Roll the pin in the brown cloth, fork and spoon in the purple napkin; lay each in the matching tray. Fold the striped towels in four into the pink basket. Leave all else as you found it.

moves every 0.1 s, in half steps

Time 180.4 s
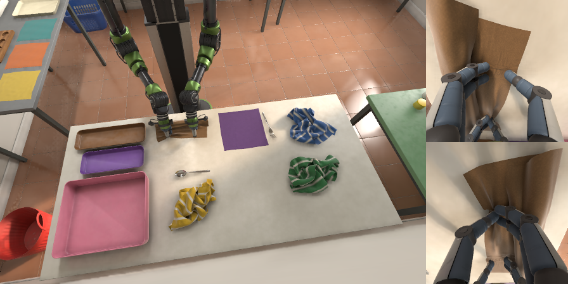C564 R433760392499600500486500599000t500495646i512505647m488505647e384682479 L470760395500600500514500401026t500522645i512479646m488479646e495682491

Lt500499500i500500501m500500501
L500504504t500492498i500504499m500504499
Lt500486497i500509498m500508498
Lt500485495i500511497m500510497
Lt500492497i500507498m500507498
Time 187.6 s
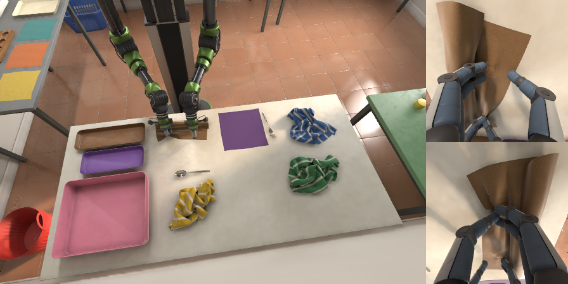C564 R432758393499600500486500599000t500497645i512505647m488502646e384682480 L471758392500600503514503401036t500527645i512474647m488474647e494682488

L502506498502500500500
L500506500
hold
hold
hold
L500500502
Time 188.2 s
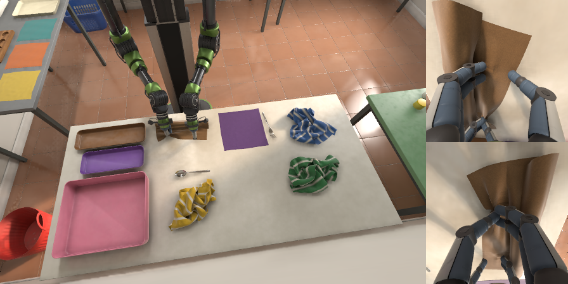C564 R432758393499600500486500599000t500497645i512505647m488502646e384682480 L471759392500600504514504401038t500528645i512474647m488473647e494681487

L500502502500500502500
L500504502
L500504500
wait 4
L500502502
L500504502t500500501
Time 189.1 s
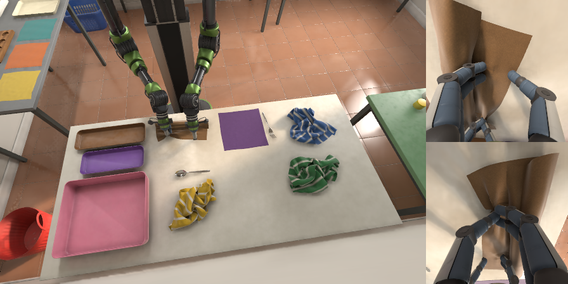C564 R432758393499600500486500599000t500497645i512505647m488502646e384682480 L471760392499600504513504401037t500528645i512474647m488473647e494681487

hold
Lt500501501
hold
L498506504m500501500
hold
L500504504t500499500
L500504504i500501500m500501500
Lt500499500i500501500
Lt500496499i500503499m500503499
Lt500493498i500506498m500506498
Lt500488497i500509498m500510498
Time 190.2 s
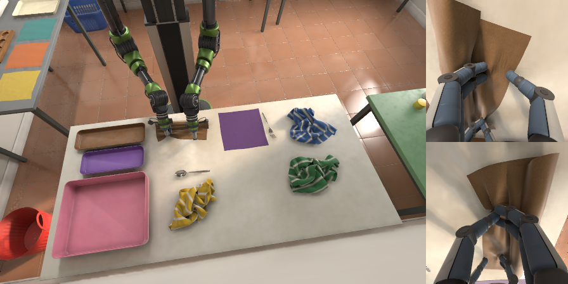C564 R432758393499600500486500599000t500497645i512505647m488502646e384682480 L471760392499600503514503401030t500523644i512476646m488476646e494681487

L500504504t500490497
L500502502502500500500t500502501i500498501m500499501
L500502502t500501502i500500501m500500501
L500502502t500500501i500501500m500501500
hold
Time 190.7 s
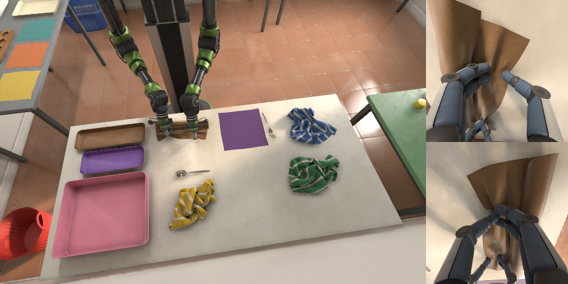C564 R432758393499600500486500599000t500497645i512505647m488502646e384682480 L471760392499600504513504401019t500517643i512480646m488481646e493681487

Lt500497499i500504499m500504499
Lt500498500
L500504504t500498500i500503500
Lt500497500i500504500m500503500
L500504504m500504500
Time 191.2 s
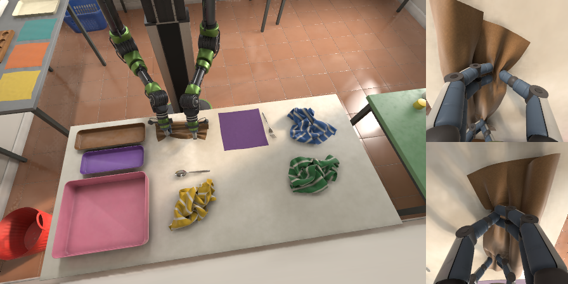C564 R432758393499600500486500599000t500497645i512505647m488502646e384682480 L471761392499600504514504401009t500512642i512485645m488486645e493681487

L500504502502500500500t500497499i500504499m500504499
L500506502t500498500i500503500
L500504502t500499501m500502500
Li500500501m500501501
Lt500500501i500501501
L500506504i500501500m500502500
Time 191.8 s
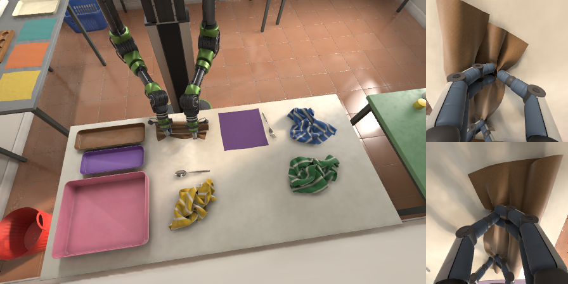C564 R432758393499600500486500599000t500497645i512505647m488502646e384682480 L471761392499600505514505401003t500509642i512488645m488489645e493681486

Li500501500m500501500
L500504502502500502500t500501501
Lt500500501i500501500m500501500
Lt500498500i500503500m500503500
L500504504t500496499i500504499m500505499
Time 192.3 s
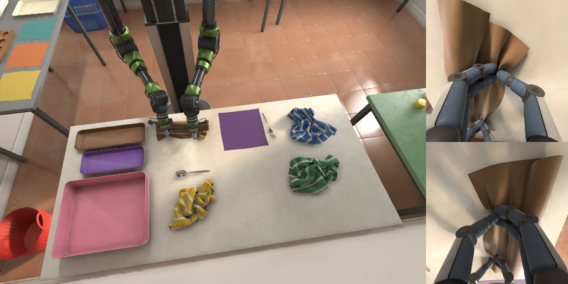C564 R432758393499600500486500599000t500497645i512505647m488502646e384682480 L471761392498600506513506401000t500507642i512490645m488490645e493681486

Lt500495498i500506498m500506498
L500504504502500500500t500495498m500506498
Li500504499
L500504502t500495498i500504499
Lt500494498i500505499m500506499
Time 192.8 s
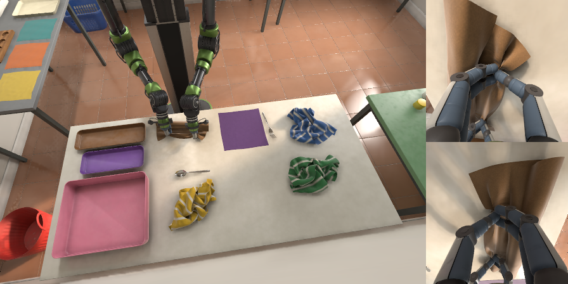C564 R432758393499600500486500599000t500497645i512505647m488502646e384682480 L471761392498600507514507401000t500504641i512494644m488493644e493681485

L500506504502500500500m500506498
hold
L502506502t500494497i500506498m500507498
L502504502502500500500
hold
L500506504502500500500t500493497
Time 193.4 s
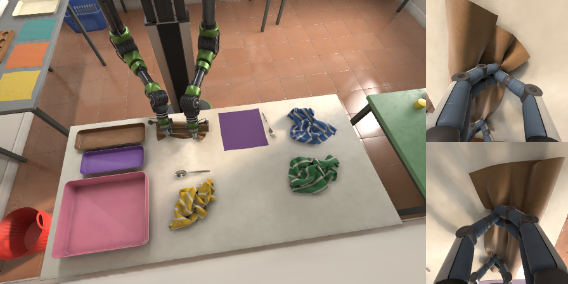C564 R432758393499600500486500599000t500497645i512505647m488502646e384682480 L471761392498600508513508401000t500504642i512494644m488494644e493681485

hold
L500504504
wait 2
R500500498 L502502502m500507497
R501500494 L502500500498500498500
R501502488 L502496498496500498500
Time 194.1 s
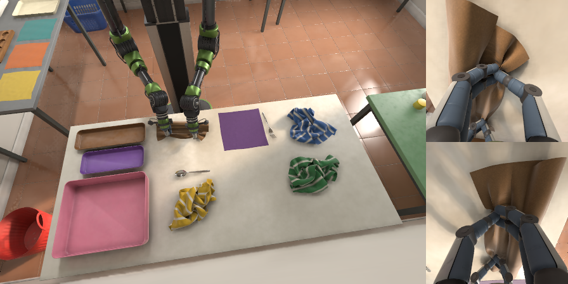C564 R432758392499600500486500599000t500497645i512505647m488502646e384682479 L471761392498600509513509401000t500504642i512494644m488494644e493681484

R502504484500500498500 L502492496494500499500
R502502480 L503492494494500499500
R504500478 L503492492494500499500
R504498476 L503496490494500499500
R504500476 L501496488i500506498
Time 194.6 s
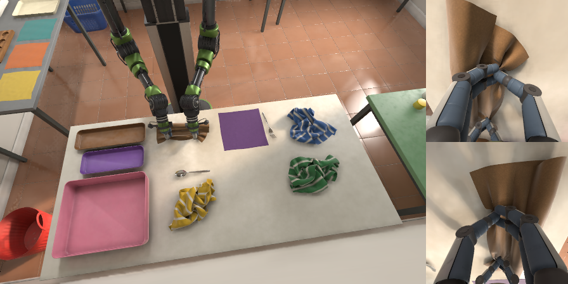C564 R433758387500600500486500599000t500497645i512505647m488502646e386682476 L471760390500600504514504401000t500503641i512495644m488495644e493681485

R502500476 L501498486496500500500
R504498476 L503498486496500500500
R504498476 L503498486
R504500478 L503498486496500498500t500493497m500507497
R504498476 L503498486
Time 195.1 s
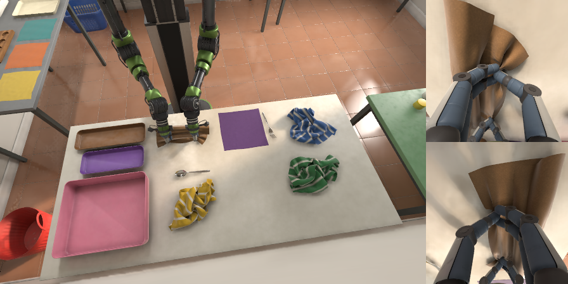C564 R434758382500600500486500599000t500497645i512505647m488502646e389681472 L472759386500600502514502401000t500502641i512495644m488495644e493681483

R504498476 L502498484
R504500476 L502498484498500500500
R504498476 L502498482498500500500
R502500478 L502498482i500506497
R502498480 L502498482
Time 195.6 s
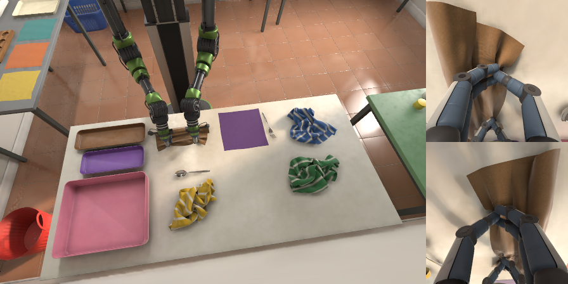C564 R435759376500600500486500599000t500497645i512505647m488502646e391681467 L472759382500600501514501401000t500502642i512496644m488496644e492681480

R502498482 L503498486
R503498488 L501500492
R501498494 L500500496
L500498498
hold
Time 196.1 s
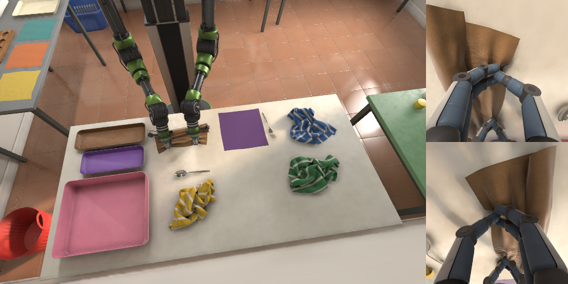C564 R435758374500600500486500599000t500497645i512505647m488502646e392681465 L473759380500600501513501401000t500502642i512496644m488496644e492681478

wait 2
L498496502
R500496502 L498492504
R498490504 L499486506
R499486506 L499482508
R499484506 L499478510498500500500
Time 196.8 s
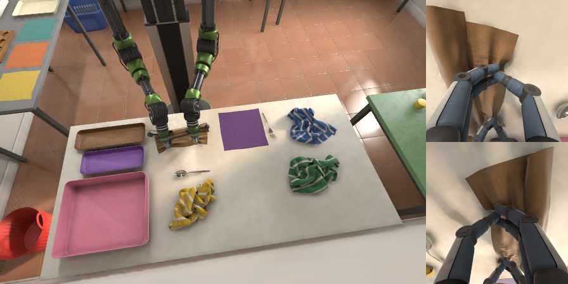C564 R435757374500600500486500599000t500497645i512505647m488502646e392681465 L473757381500600500514500401000t500502642i512496644m488496644e492681479

R499488506 L497480510t500503504i500500503m500500503
hold
R500496504 Li500501502m500501502
Lt500497499i500504498m500504498
Lt500498500i500503499m500503499
Li500502499m500502499
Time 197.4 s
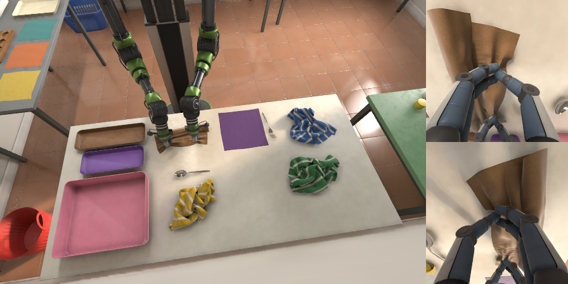C564 R435756375500600500486500599000t500497645i512505647m488502646e392681466 L472755382500600500513500401000t500504645i512496647m488496647e492681481

Lt500498499i500502499
Lt500499499i500502499
hold
hold
Lt500498499m500502499
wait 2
Lt500499500i500501499m500501499
Lt500501501i500500499m500500499
L500498500t500508501i500493500m500493500
L500500500502500500500t500505500i500498500m500498500
L500500498t500510500i500491500m500491500
Lt500503500i500498500m500498500
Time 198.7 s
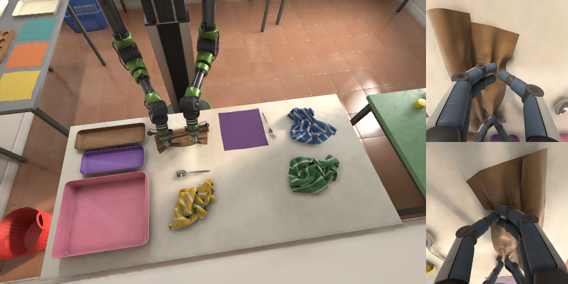C564 R435756375500600500486500599000t500497645i512505647m488502646e392681466 L472755381500600500514500401005t500512645i512490646m488490646e492681480

L500498498t500509500i500490500m500490500
L502498498502500500500t500502500i500497500m500497500
Lt500508500i500491500m500491500
L500500500t500502500i500498500m500498500
L500500500t500507500i500492500m500492500
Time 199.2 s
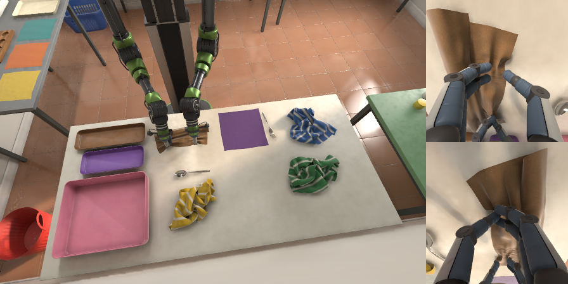C564 R435756375500600500486500599000t500497645i512505647m488502646e392681466 L472755381500600502514502401020t500519645i512482646m488482646e492681479

L500500498502500500500t500502500i500498500m500498500
L500500498t500506500i500494500m500494500
L500500498t500502500i500498500m500498500
Lt500505500i500495500m500495500
L500502498t500502500i500498500m500498500
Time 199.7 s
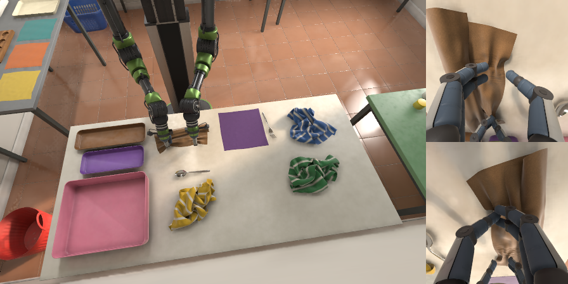C564 R435756375500600500486500599000t500497645i512505647m488502646e392681466 L472755380500600503514503401031t500525646i512477646m488476646e491680478

L500504500502500502500t500503500i500496500m500496500
L502508500i500498500m500498500
L502510500t500502500i500498500m500498500
L500512500
L500512500i500499500m500499500
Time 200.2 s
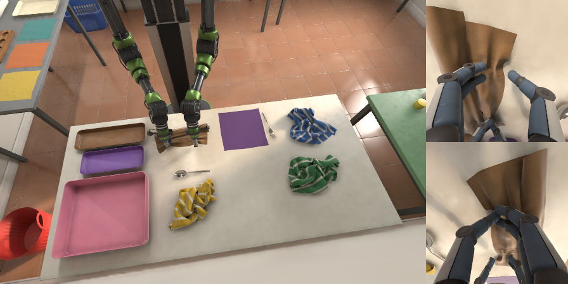C564 R435756375500600500486500599000t500497645i512505647m488502646e392681466 L472758380499600504513504401037t500528646i512474647m488474646e491680477

L500510500
L500506500
hold
L500500502
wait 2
L500502502
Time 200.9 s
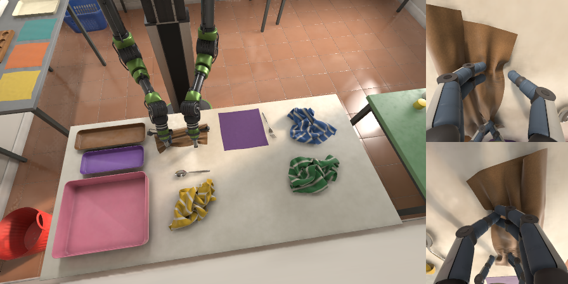C564 R435756375500600500486500599000t500497645i512505647m488502646e392681466 L473759379499600504513504401038t500528646i512473647m488473646e491680476

L500504502
L500506502502500498500
L500506502
hold
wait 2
Lt500499500i500501500m500501500
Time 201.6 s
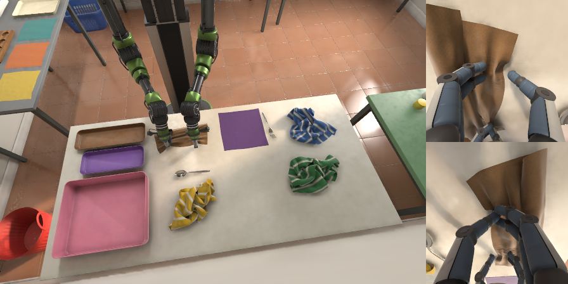C564 R435756375500600500486500599000t500497645i512505647m488502646e392681466 L473760379500600504514504401037t500527645i512474647m488474646e491680475

hold
Lt500498500
Lt500494499i500505499m500504499
Lt500490497i500508498m500507498
Lt500485495i500511497m500511497
L498500504t500490497i500508498m500508498
Lt500493498i500506499m500507499
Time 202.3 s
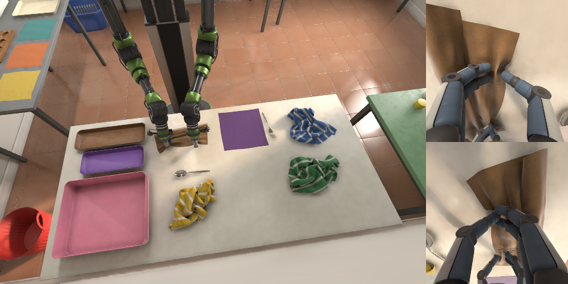C564 R435756375500600500486500599000t500497645i512505647m488502646e392681466 L473760380500600504514504401014t500514641i512483644m488483644e491680475

L500500504500500502500t500508504i500496503m500496503
L500502502m500495503
L500502502t500507504i500496502m500496502
L500504502t500505502
Lt500501501i500502500m500502500
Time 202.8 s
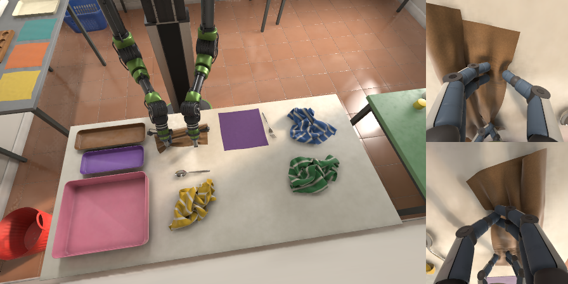C564 R435756375500600500486500599000t500497645i512505647m488502646e392681466 L472760380499600504513504401020t500518644i512481647m488480646e491680476

L500504504t500498500i500505499m500504499
L500502504t500494498i500508498m500507498
Lt500490497i500510497m500510497
Lt500490496i500509497m500509497
Lt500493498
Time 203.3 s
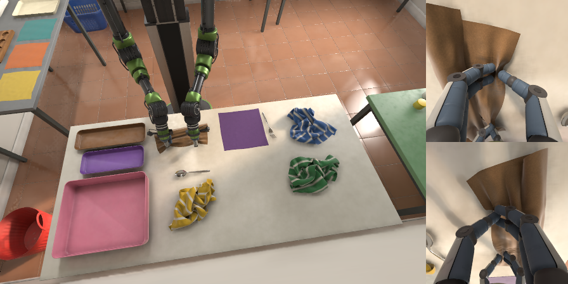C564 R435756375500600500486500599000t500497645i512505647m488502646e392681466 L473761380499600505514505401002t500509642i512490644m488489644e491680476

Li500504499m500504499
L500500502t500500502i500501501m500501501
Lt500503502i500499501m500499501
Lt500504503i500498502m500498502
hold
Lt500504502i500498501m500498501
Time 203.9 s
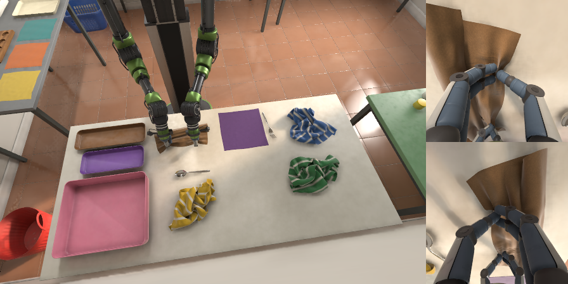C564 R435756375500600500486500599000t500497645i512505647m488502646e392681466 L473761380499600505514505401000t500508643i512491645m488491645e491680476

Lm500499501
Li500499501m500499501
Lt500504502i500498501m500498501
hold
L500498502
R500496502 L500496500498500500500t500504502i500497501m500498501
L500490500t500506502i500496501m500496501
R498494504 L498486500496500498500t500510501i500492500m500492500
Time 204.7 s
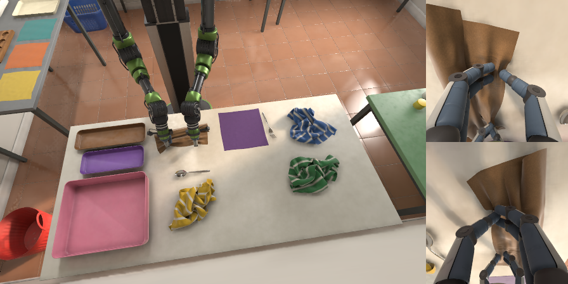C564 R435756375500600500486500599000t500497645i512505647m488502646e392681466 L473759380499600504514504401010t500514645i512487647m488487647e491680476

R499492506 L498482500t500505500i500496500m500496500
R499490508 L498480502496500498500t500508500i500491500m500492500
R499488510498500500500 L496476502t500503500i500496500m500496500
R499486512 L496474504t500507500i500492500m500493500
R497486512498500500500 L494474505498500500500t500503500i500496500m500496500
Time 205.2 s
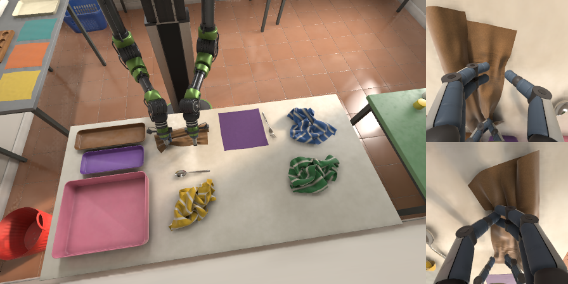C564 R435754376500600499486501599000t500497645i512505647m488502646e391681468 L472756380500600502514502401026t500522646i512479647m488479647e491680478

R497484512498500500500 L494476505t500505500i500494500m500495500
R497486514496500500500 L494478505t500504500m500496500
R498486516 L495478507t500504500i500496500m500496500
R498486518496500498500 L495480507t500503500i500497500m500497500
R498486520 L495482511t500502500
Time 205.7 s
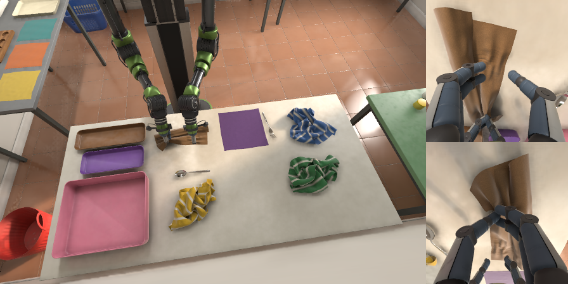C564 R434751379500600497486503599000t500497645i512505647m488502646e389681472 L471751381500600501514501401039t500529646i512472647m488473647e492681480

R496488522496500498500 L495484513t500502500m500498500
R496488524 L495486515i500499500
R496490524496500500500 L495486515
R498492520 L497488514
R500494516 L497492512
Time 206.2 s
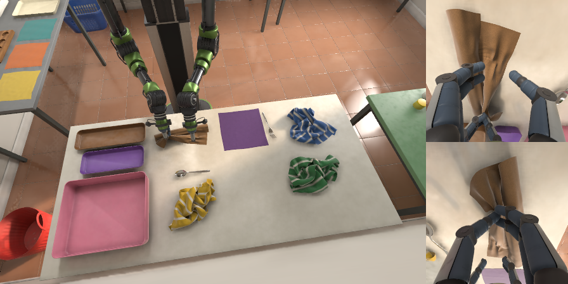C564 R434749384501600495486505599000t500497645i512505647m488502646e386682477 L470748383500600501514501401042t500530646i512471647m488471647e492681482

R499496510
hold
hold
hold
L500498502498496500500
L502498502498490500500t500501500i500499500m500499500
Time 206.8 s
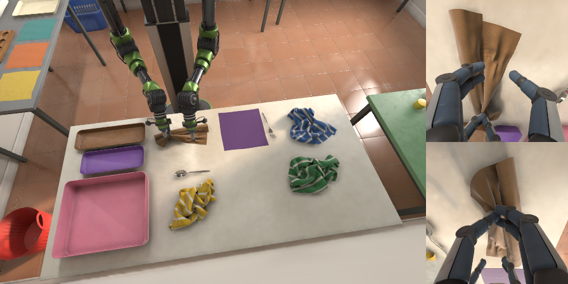C564 R433748384501600495486505599000t500497645i512505647m488502646e385682478 L470748384500600501514501401042t500530646i512471647m488471647e492681483

L504500502500480500500
R500498502498500500500 L508502499500472502500
L508502499500466502500t500501500i500499500m500499500
L510504499500462502500t500501500i500499500m500499500
L510504499500460500500
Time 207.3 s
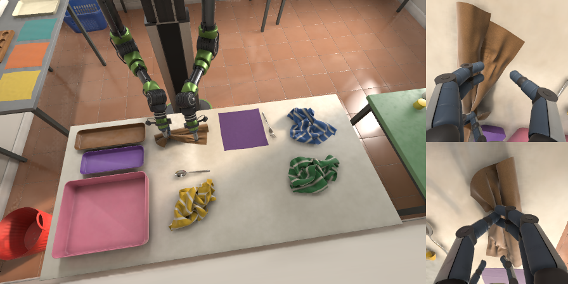C564 R433748384501600494486506599000t500497645i512505647m488502646e385682478 L472748383498600501536501407044t500531646i512470647m488470647e492681482

L510506497500460500500t500501500i500498500m500498500
L510506497500462500500t500501500
L510508497502462502500t500502500
L512510499502462502500
L512510499502460500500i500499500m500499500
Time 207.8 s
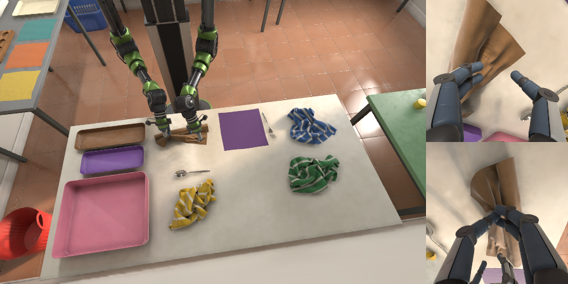C564 R433748384501600494486506599000t500497645i512505647m488502646e385682478 L474750383497600501561503421048t500533646i512468647m488468647e491680478

L512512499500460500500
L510512499500460500500t500501500i500498500m500498500
L510514499500462500500
L510516497502462500500t500501500
L510524499502462498500t500501500
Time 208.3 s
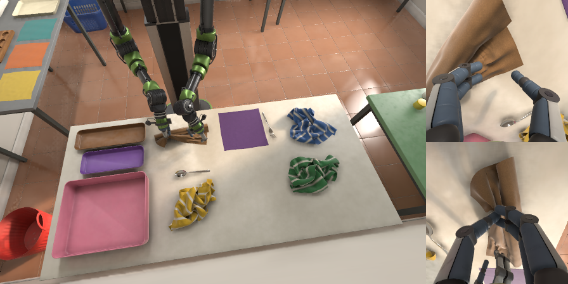C564 R433748384501600494486506599000t500497645i512505647m488502646e385682478 L476753382497600501579503439050t500534646i512467647m488467647e489680473

L510528497502464498500
L508526499500470498500
L506520499500478500500
L504512502
hold
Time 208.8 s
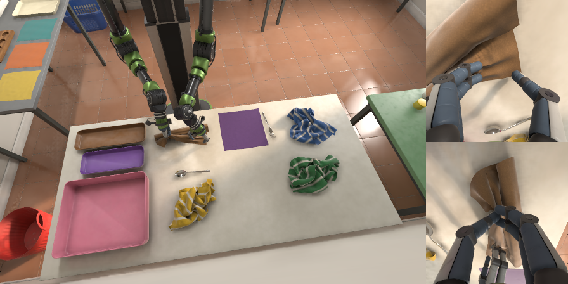C564 R433748384501600494486506599000t500497645i512505647m488502646e385682478 L477758382497600501590503457051t500534645i512467647m488467647e488678468

hold
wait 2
L498500500
L498502502
L498504502
L500506504
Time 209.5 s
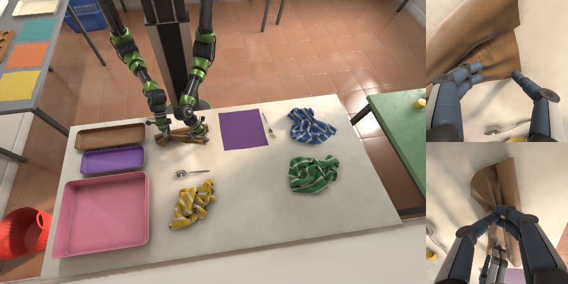C564 R433748384501600494486506599000t500497645i512505647m488502646e385682478 L477759382497600501590503457051t500534645i512467647m488467647e488678468

L500506502
L500506502
L498506502
L500498502
hold
hold
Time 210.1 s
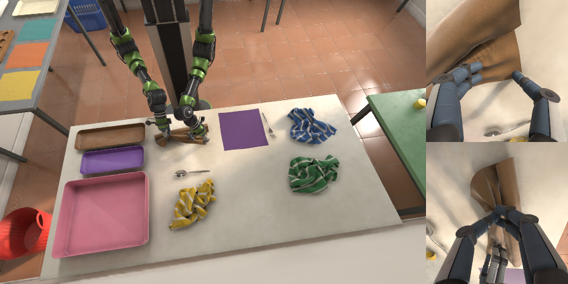C564 R433748385501600494486506599000t500497645i512505647m488502646e385682478 L477760382498600501590503457051t500535645i512467647m488467647e487678468

hold
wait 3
L498500502
L498504502
L500506502
L500506502
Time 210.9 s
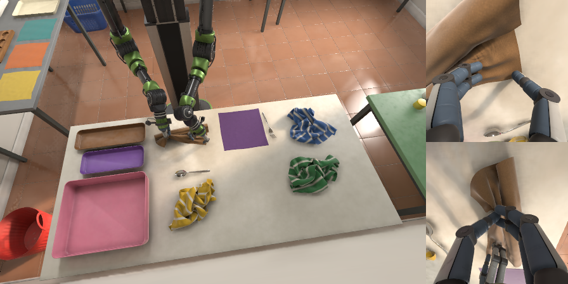C564 R433748385501600494486506599000t500497645i512505647m488502646e385682478 L477760382498600501590503457051t500535645i512467647m488467647e487678468

hold
Lm500501500
hold
Li500501500
L498504502t500498500i500502500m500502500
Lt500493499i500505499m500505499
Lt500489498i500508498m500508498
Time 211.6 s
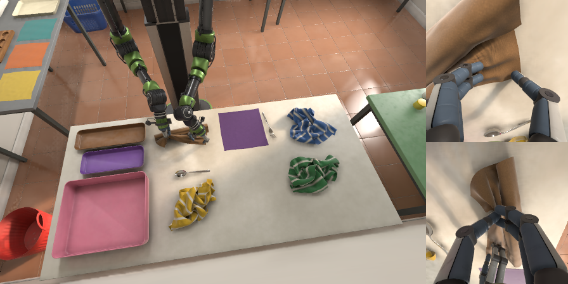C564 R433748384501600494486506599000t500497645i512505647m488502646e385682478 L477760381498600501590502457045t500531645i512469646m488470646e487678467

Lm500507499
L500502504i500506499m500506499
L500502504t500498501i500503501m500503501
Lt500500501m500501501
L498504502
Lt500501501
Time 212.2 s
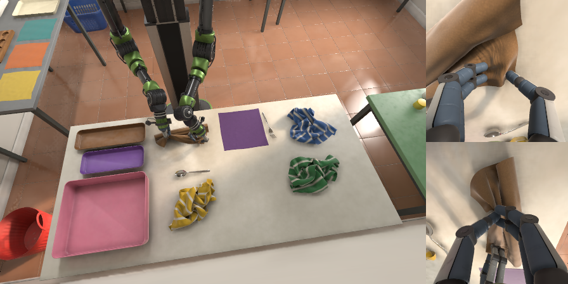C564 R433748385501600494486506599000t500497645i512505647m488502646e385682478 L477760382498600501590502457031t500524644i512476646m488476646e487678467

hold
Lt500502501i500499500
L500504504t500504501i500497500m500497500
Lt500506501i500495500m500495500
Lt500507502i500495501
Lt500508502
Li500499500
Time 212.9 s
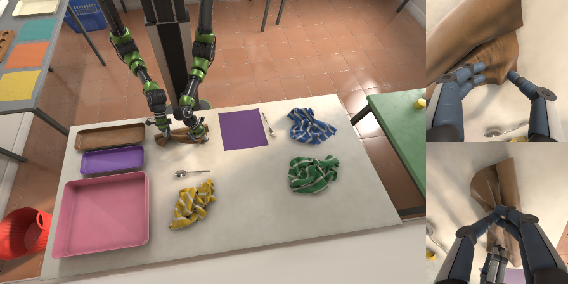C564 R433748384501600494486506599000t500497645i512505647m488502646e385682478 L477760382498600501590502457038t500527644i512471647m488471646e487678467

hold
L500506502t500504502i500501500
Lt500500501i500502500m500501500
L500504504t500496499i500504499m500504499
Lt500493498i500506499m500506499
Lt500494499
Lt500495500i500504500m500504500
